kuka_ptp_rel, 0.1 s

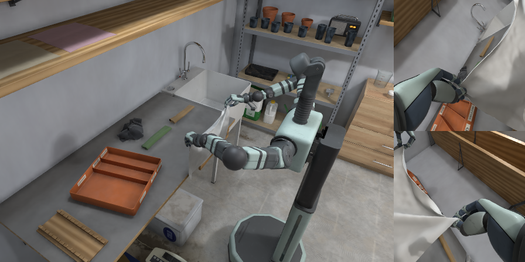R joints 138 76 22 127 -11 13 -92, 513 -214 1087, 56 34 -76, 64 40 65, 0, tips 14 39 102, 19 46 104, 3 42 105, -10 40 102. L joints 148 57 24 125 15 14 -61, 517 210 1083, 30 -14 -94, -85 42 -33, 0, tips 15 -41 102, 20 -49 106, 4 -34 102, -10 -38 102. Torso joints 788. Base. Camera -43 1147 2039, 38 -68 -62, -86 -51 3

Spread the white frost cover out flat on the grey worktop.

R: PTP_REL {A1 -3.31, A2 -1.48, A3 0.06, A4 -1.53, A5 -3.43, A6 -0.97, A7 -1.17}
L: PTP_REL {A1 -2.27, A2 -0.30, A3 -0.04, A4 -0.71, A5 -1.78, A6 0.80, A7 -1.17}
